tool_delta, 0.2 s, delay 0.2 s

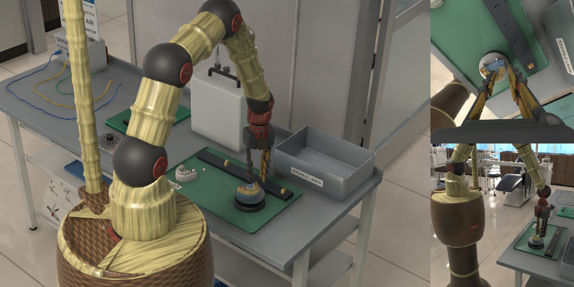R 137 1245 1742, 0 100 -1, 95 0 30, 32. Base. Camera 1355, 0 54 84, 100 0 0

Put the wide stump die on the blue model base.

R499520498500501420500 B500500500
